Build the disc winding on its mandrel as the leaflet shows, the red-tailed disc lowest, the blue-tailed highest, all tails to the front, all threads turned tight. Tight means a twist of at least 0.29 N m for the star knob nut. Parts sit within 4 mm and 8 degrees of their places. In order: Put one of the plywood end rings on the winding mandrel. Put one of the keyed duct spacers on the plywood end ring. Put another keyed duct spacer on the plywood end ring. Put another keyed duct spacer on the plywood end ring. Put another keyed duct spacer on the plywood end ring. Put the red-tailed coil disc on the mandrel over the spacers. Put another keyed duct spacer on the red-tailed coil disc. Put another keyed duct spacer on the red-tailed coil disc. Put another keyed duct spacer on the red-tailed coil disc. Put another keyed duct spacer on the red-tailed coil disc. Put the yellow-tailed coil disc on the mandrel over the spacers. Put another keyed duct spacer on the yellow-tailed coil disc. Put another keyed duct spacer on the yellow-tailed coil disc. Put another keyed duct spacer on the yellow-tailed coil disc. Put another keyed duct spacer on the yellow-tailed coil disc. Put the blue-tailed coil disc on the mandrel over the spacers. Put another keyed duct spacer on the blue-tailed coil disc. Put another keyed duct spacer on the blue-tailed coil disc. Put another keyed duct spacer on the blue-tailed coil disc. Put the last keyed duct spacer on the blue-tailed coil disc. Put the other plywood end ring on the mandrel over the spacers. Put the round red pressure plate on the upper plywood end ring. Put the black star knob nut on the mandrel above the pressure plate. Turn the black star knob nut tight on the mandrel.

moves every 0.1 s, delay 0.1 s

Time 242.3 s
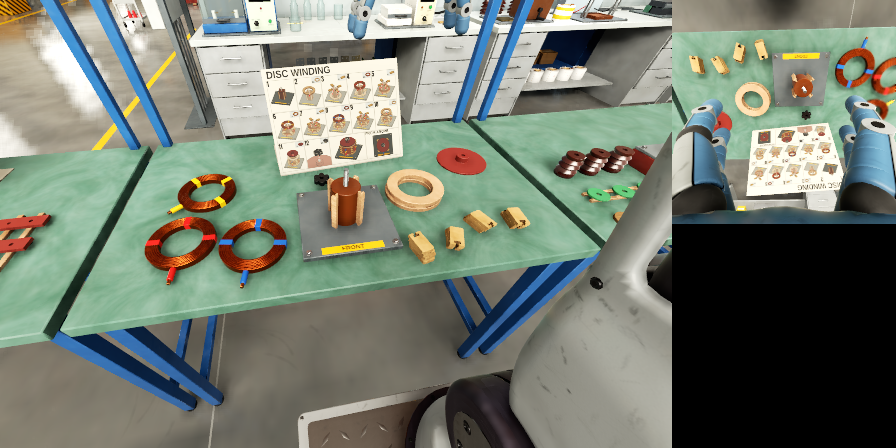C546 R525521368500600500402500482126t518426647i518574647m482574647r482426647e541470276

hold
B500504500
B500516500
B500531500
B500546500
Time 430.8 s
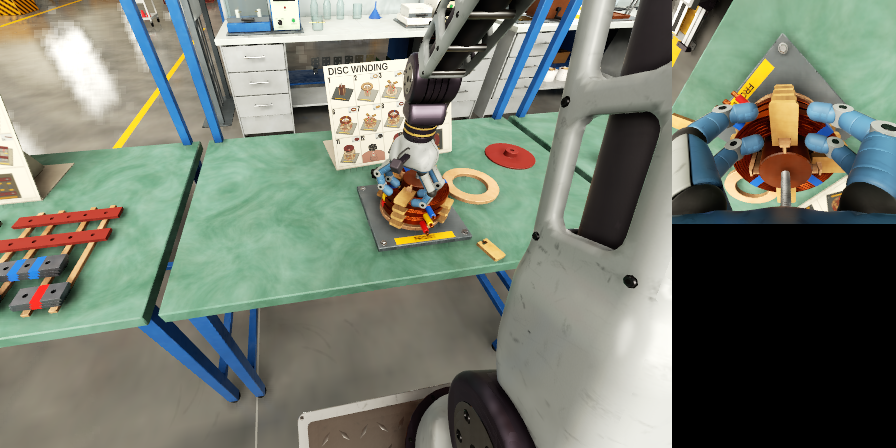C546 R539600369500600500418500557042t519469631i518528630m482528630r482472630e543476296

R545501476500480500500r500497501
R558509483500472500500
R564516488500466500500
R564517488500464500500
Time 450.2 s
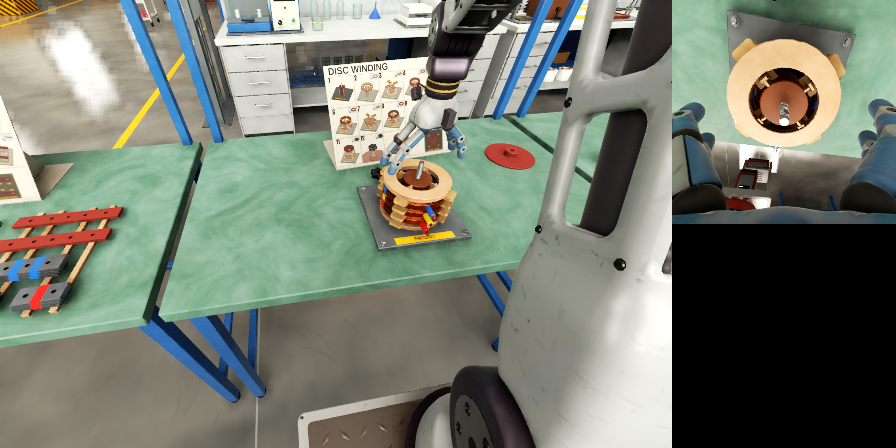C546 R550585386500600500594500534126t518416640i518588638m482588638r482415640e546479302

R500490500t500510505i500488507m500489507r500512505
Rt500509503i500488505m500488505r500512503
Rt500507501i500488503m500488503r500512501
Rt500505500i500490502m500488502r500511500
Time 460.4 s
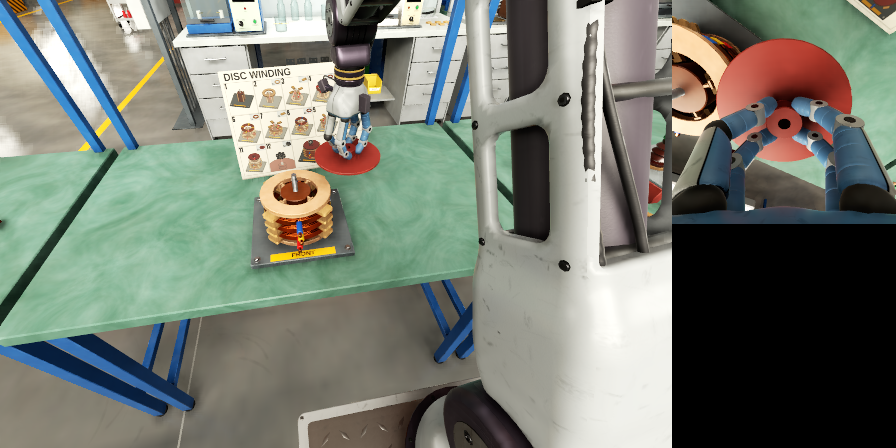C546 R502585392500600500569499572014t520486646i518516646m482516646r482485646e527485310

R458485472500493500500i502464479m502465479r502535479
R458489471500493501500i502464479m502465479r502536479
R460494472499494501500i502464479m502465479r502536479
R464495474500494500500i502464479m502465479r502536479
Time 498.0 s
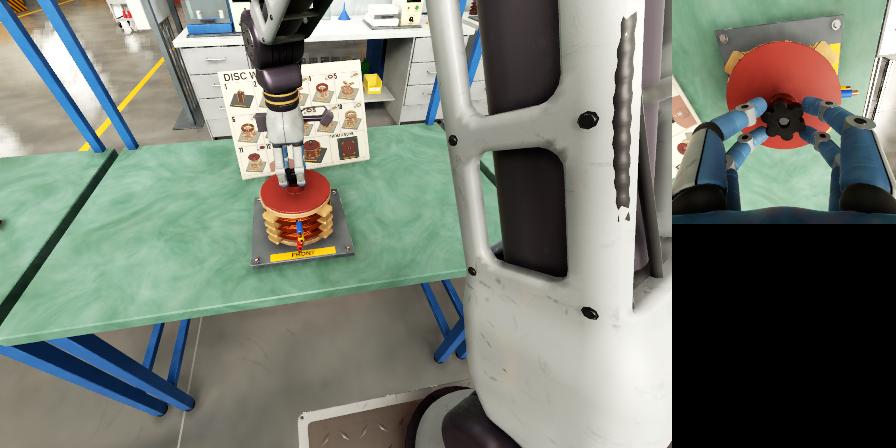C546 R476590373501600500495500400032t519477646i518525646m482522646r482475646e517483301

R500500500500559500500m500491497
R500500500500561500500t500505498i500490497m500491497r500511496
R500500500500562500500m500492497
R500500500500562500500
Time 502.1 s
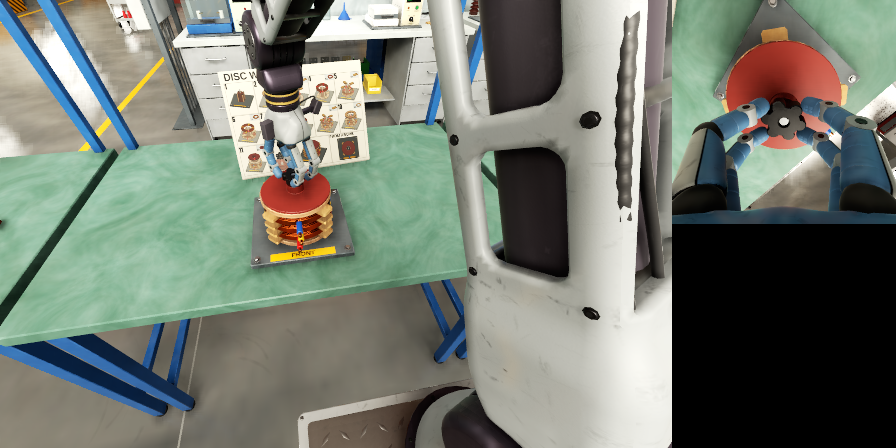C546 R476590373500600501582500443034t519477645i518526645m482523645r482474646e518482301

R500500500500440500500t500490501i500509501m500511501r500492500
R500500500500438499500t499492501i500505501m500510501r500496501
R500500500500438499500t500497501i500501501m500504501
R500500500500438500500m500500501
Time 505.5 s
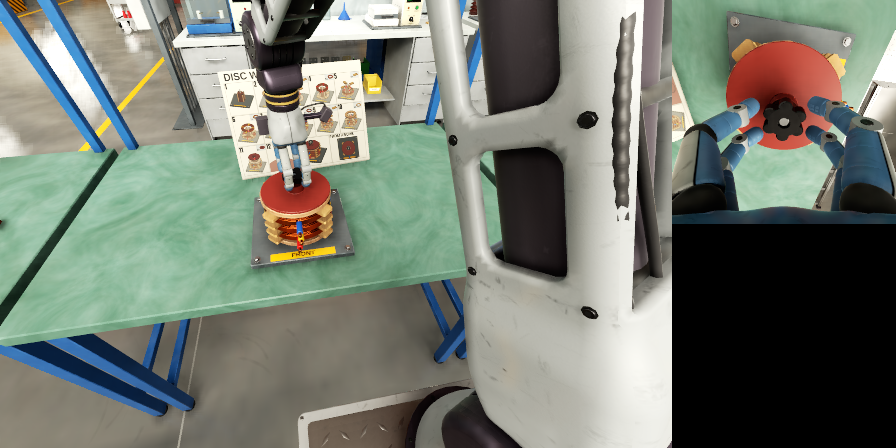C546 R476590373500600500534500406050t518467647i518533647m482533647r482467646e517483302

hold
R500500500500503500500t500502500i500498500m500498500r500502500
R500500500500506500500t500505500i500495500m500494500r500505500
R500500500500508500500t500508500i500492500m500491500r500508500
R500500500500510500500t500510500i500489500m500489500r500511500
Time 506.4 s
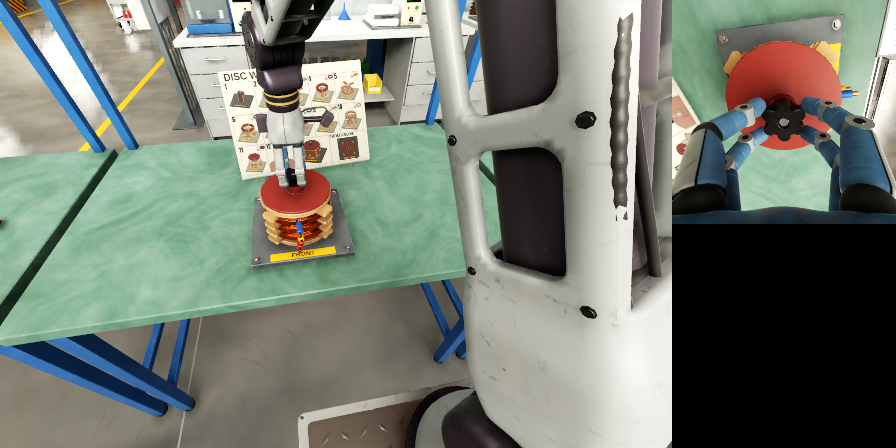C546 R476590373501600500495500400035t518474646i518525646m482525646r482475646e517483302

R500499500500559500500
R500499500500561500500
R500499500500562500500
R500499500501562500500
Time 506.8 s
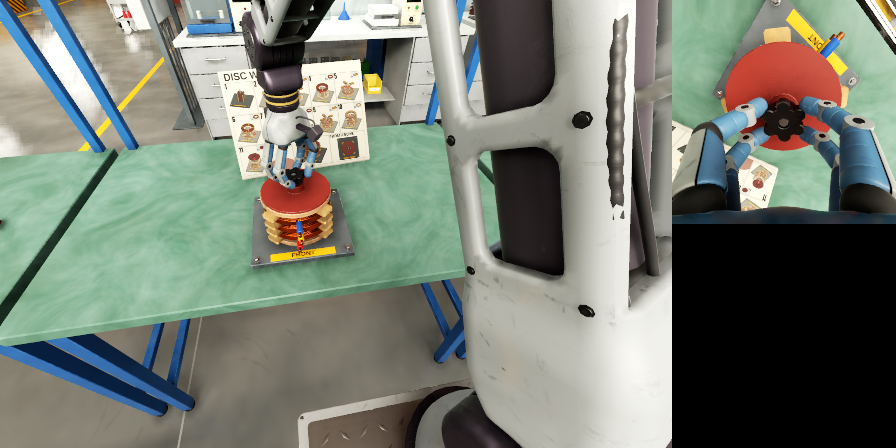C546 R476590373501600499421500438033t519475646i518524646m482524646r482475646e517483302

R500499500501561500500
R500499500500561500500
R501499500500562501500
R501499500500562501500
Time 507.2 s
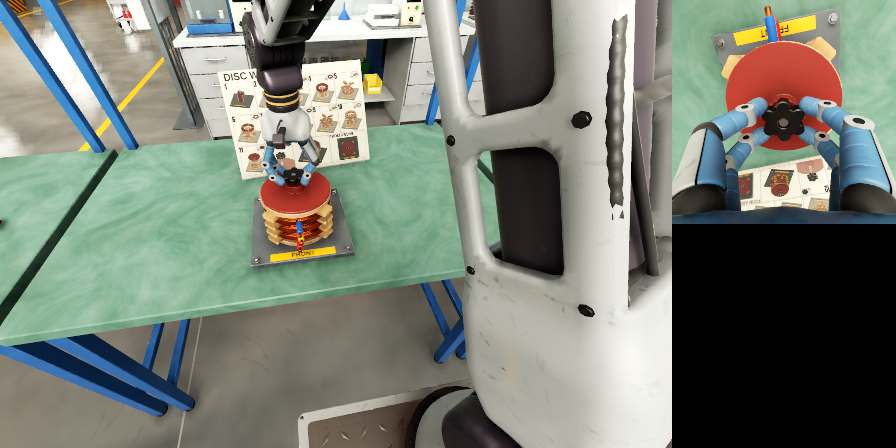C546 R476590373500600499402500520033t519475646i518524646m482524646r482475646e517483302

R500499500500561500500
R500499500500561500500
R500499500501561500500
R500499500501562500500
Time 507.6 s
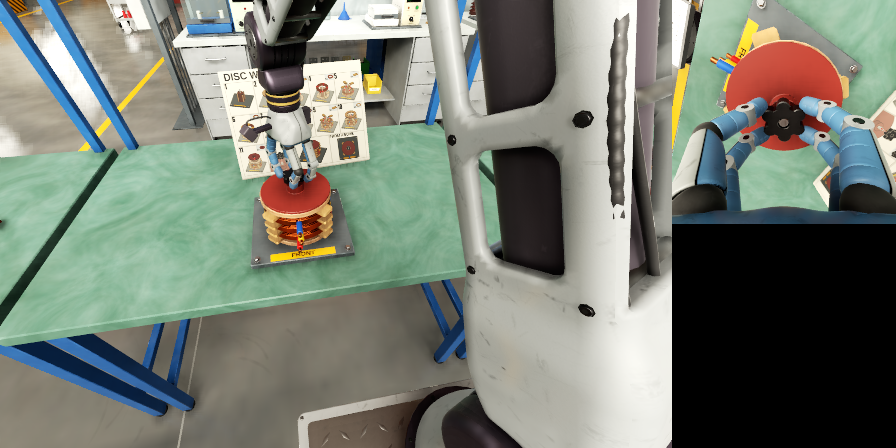C546 R476590373499600500452500588033t519476646i518524646m482524646r482476646e518483302

R500499500500562500500
R500499500500562500500
R500499500501561500500
R500499500501561500500
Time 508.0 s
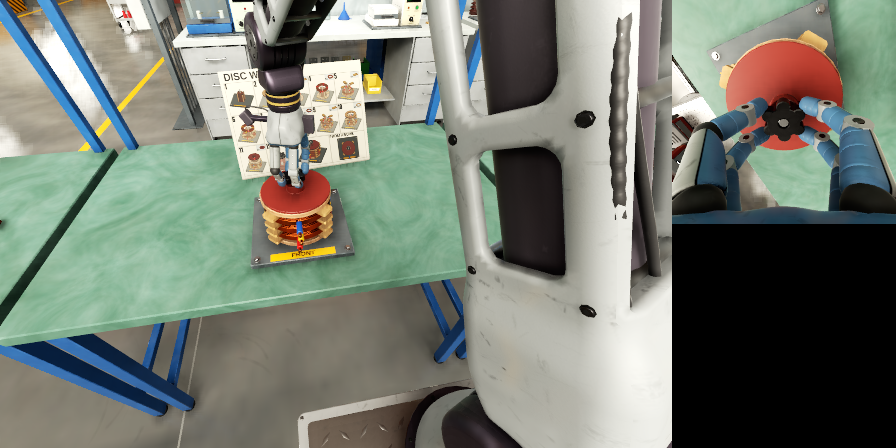C546 R477590373500600500536500593033t519476646i518524646m482524646r482475646e518483302

R500499500501561500500
R500499500500562500500
R500499500500562500500
R500499500501562500500
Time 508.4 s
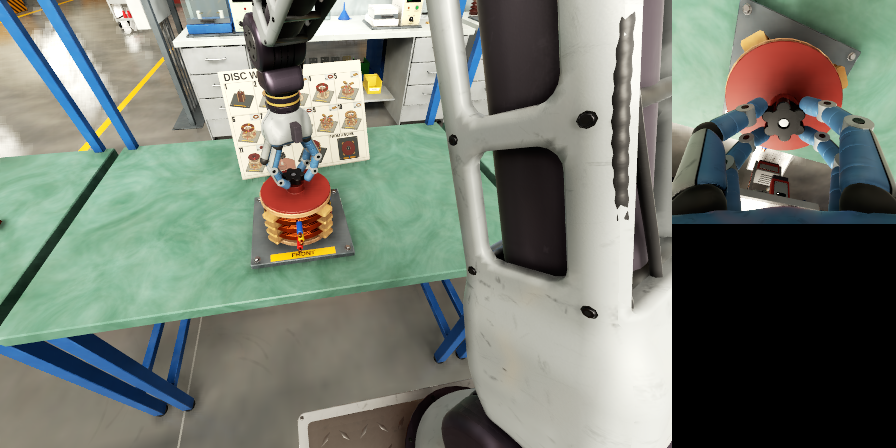C546 R477590373500600500595500533033t519476646i518524646m482524646r482475646e517483302

R500499500501561500500
R500499500501561500500
R500499500500561500500
R500499500500558500500
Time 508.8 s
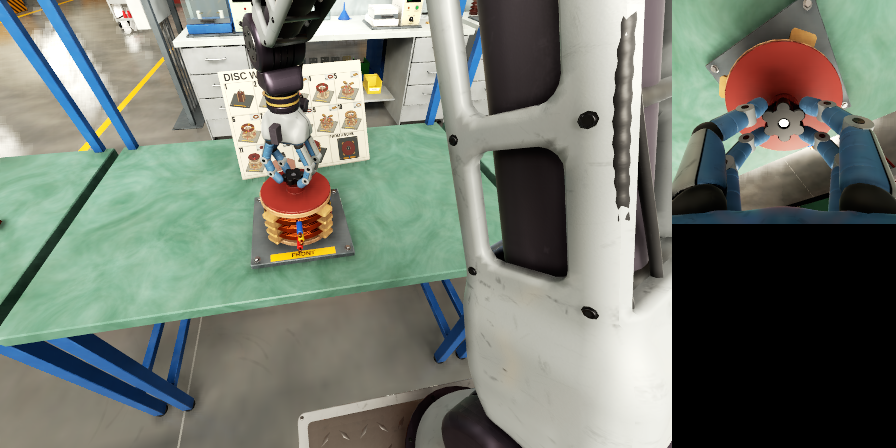C546 R476590373500600501586500449033t519476646i518524646m482524646r482476646e517483302

R500499500500538500500
hold
hold
R500499500500500500500
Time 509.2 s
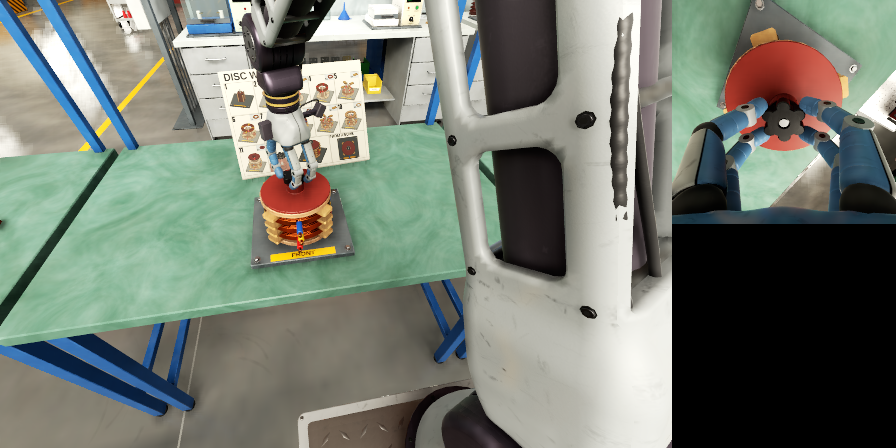C546 R476590373500600501565500424033t519476646i518524646m482524646r482476646e517483302

Rt500506498i500491497m500490497r500510497
R500499500500498500500t500502499i500497499m500497499r500503499
R500499500500496500500t500499500i500501500m500501500r500499500
R500499500500494500500
R500499500500493500500t500499500m500501500r500499500
R500499500500488500500t500499500i500501500m500501500
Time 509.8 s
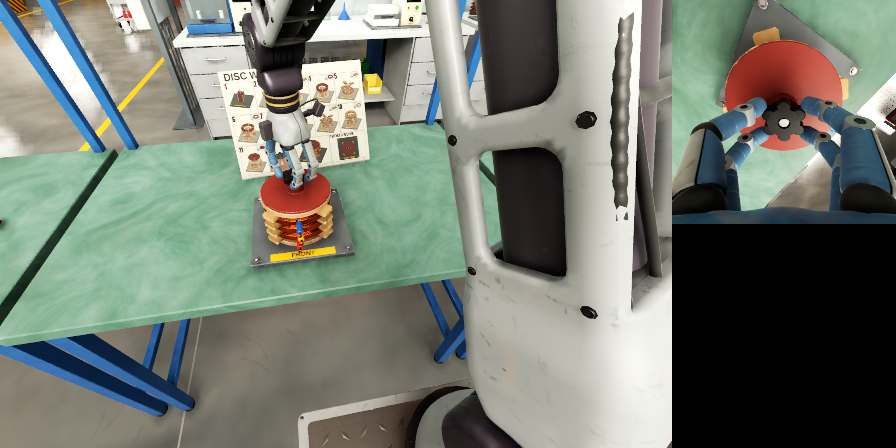C546 R476590373500600501569500428036t519474646i518526646m482526646r482474646e517483302

R500500500500480500500t500497500i500503500m500503500r500497500
R500500500500464500500t500493500i500507500m500507500r500494500
R500500500500449500500i500506500m500507500
R500500500500440500500m500504500
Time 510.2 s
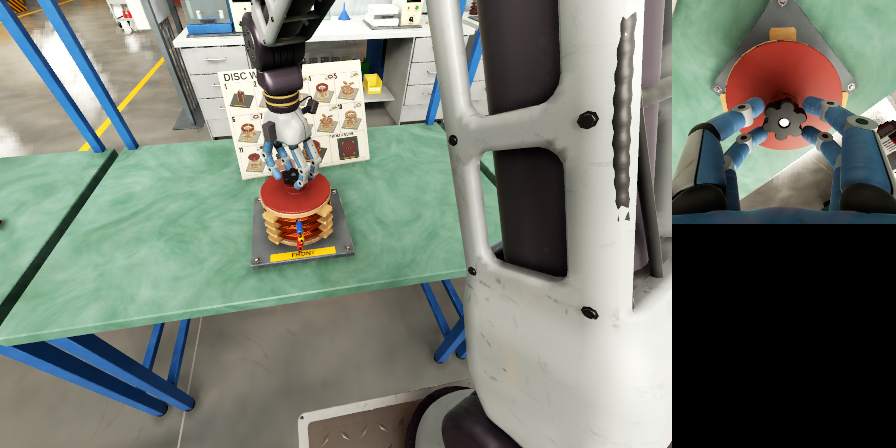C546 R476590373500600501591500459045t519469646i518530646m482530646r482470646e518482301

R500500500500438500500t499499500
R500500500500438500500
R500500500500438500500
R500501500500438500500
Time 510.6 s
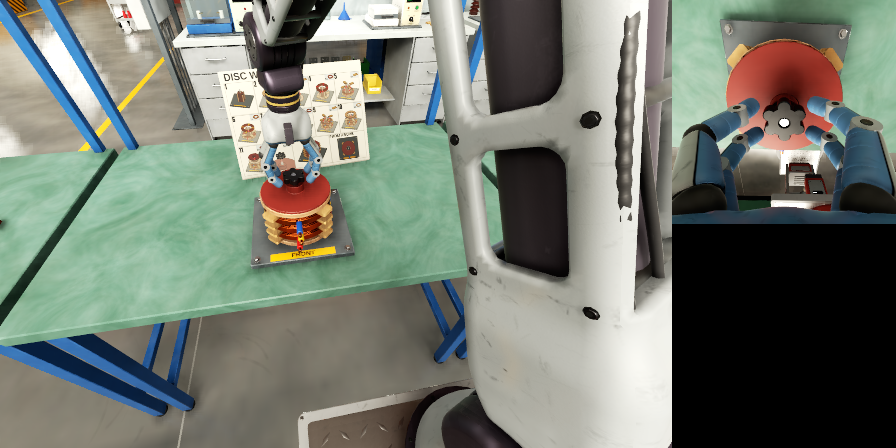C546 R476590373499600501590500544050t518467646i518533646m482533646r482467646e518482301

R500500499500438500500
R500500500500438500500
R500500500500438500500
R500501500500438500500
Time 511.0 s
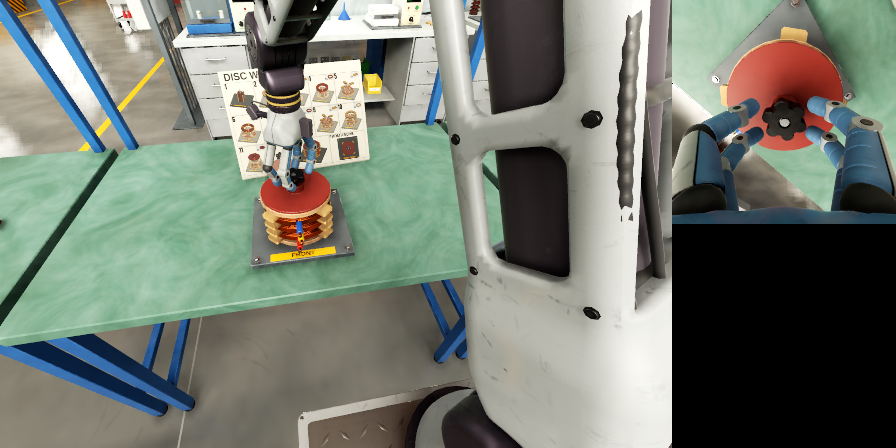C546 R476590373499600500524500597050t518467646i518533646m482533646r482467646e518482302

R500500500500438500500
R501500500500438499500
R500500500500438499500
R500500500500438500500
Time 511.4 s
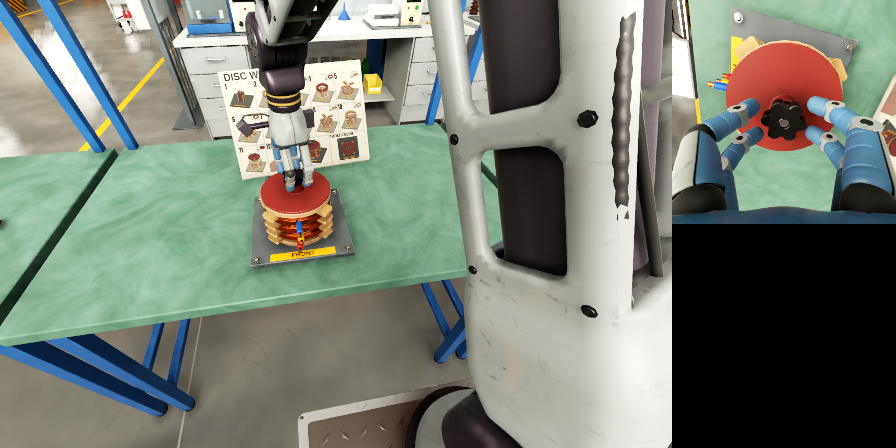C546 R477590373499600500441500580050t518467646i518533646m482533646r482467646e518483302

R500500500500438500500
R500500500500438500500
R499500500500438500500
R500500500499439499500
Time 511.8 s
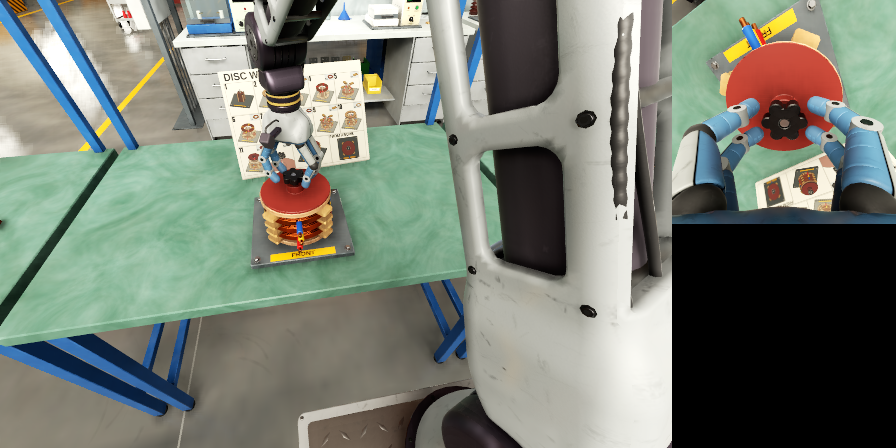C546 R476590373499600499400499506050t518467646i518533646m482533646r482467646e517483302

R500500500500439499500
R500500500500438500500
R500500500500438500500
R500500500500438500500
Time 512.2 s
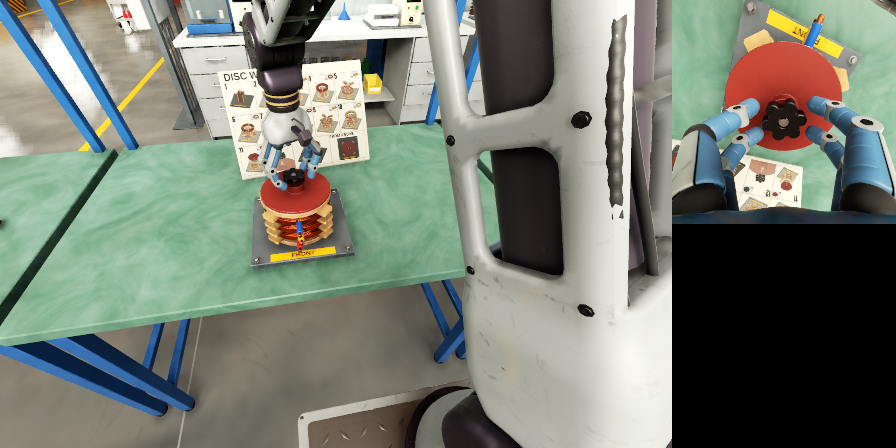C546 R476590373500600500432500427050t518467646i518533646m482533646r482467646e517483302

R500500500500438500500
R500500500500438500500
R500500500500442499500
R500500500500462500500
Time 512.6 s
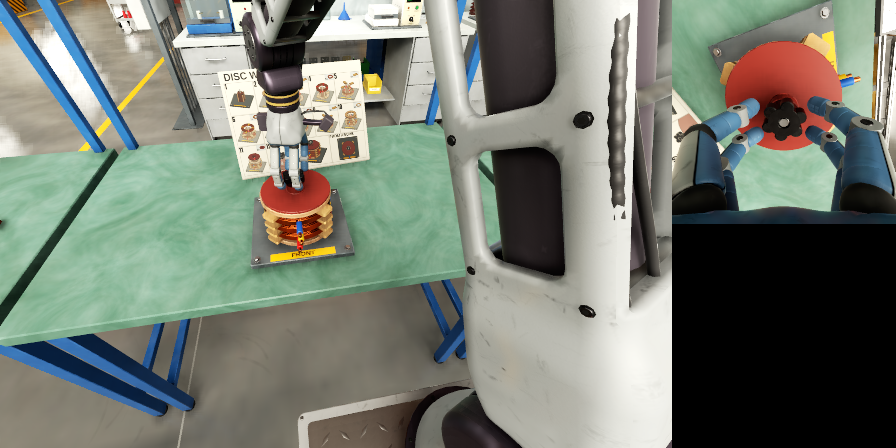C546 R476590373500600500512500401050t518467646i518533646m482533646r482467646e517483302

R500499500500485500500
hold
hold
R500501500500503500500t500501500i500498500m500499500r500501500
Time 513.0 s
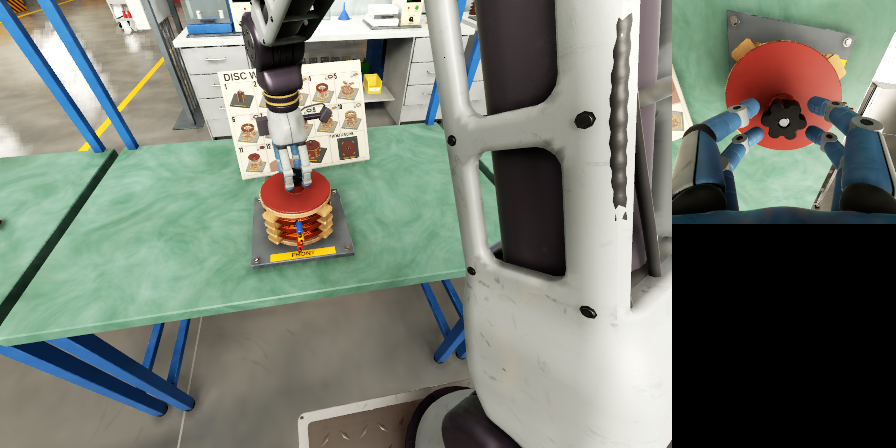C546 R476590373501600500534500406050t518467646i518533646m482533646r482467646e517483302

R500500500500506500500t500504500i500495500m500495500r500505500
R500500500500508500500t500508500i500492500m500492500r500508500
R500500500500510500500t500510500i500489500m500489500r500511500
R500500500500515500500t500511500i500488500m500488500r500512500
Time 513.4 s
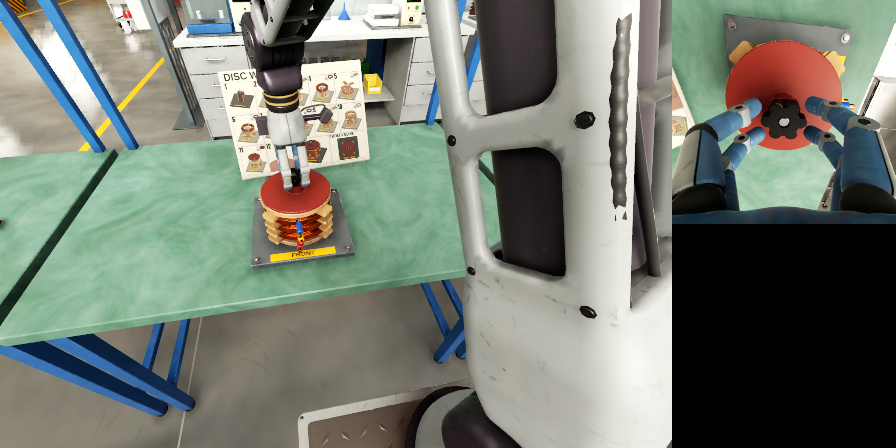C546 R476590373501600500526500403039t518472646i518528646m482528646r482473646e517483302

R500500500500522500500i500492500m500492500r500507500
R500500500500537500500t500505498i500492497m500491497r500508497
R500501500500553500500t500514494i500480491m500479491r500520491
R500501500500561500500t500522490i500470485m500468484r500530485
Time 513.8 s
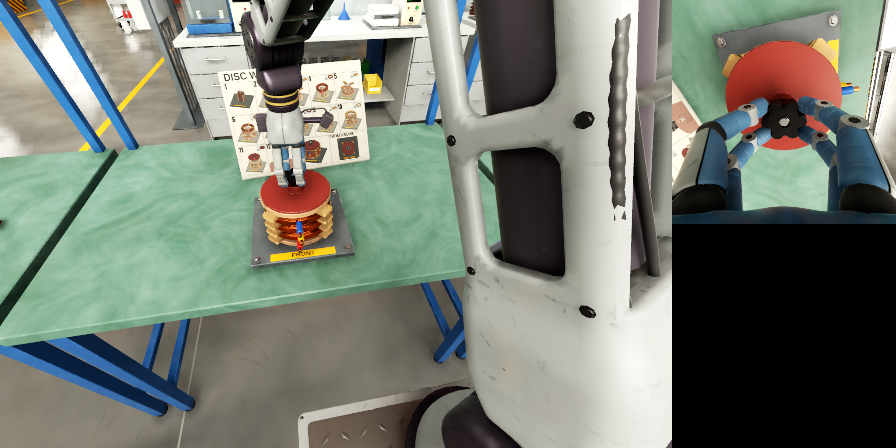C546 R476590373501600500485500401028t518477647i518521647m482522647r482478647e517483302

R501500500500563500500m500469485
R501499500500563500500i500472487m500470486
R500499500500563500500
R500499499500563500500
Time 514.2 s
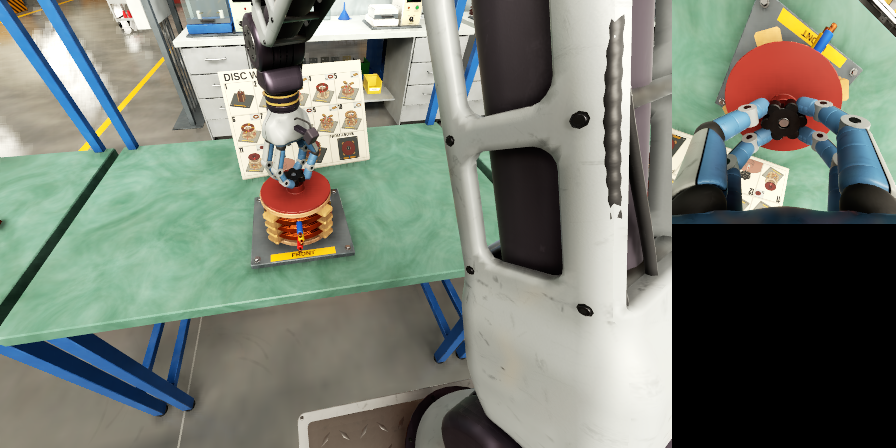C546 R476590373500600499414500449026t518478646i518520646m482521646r482480646e517483302

R500499499500563500500
R500499499500563500500
R500499499500563500500
R500499499501563500500
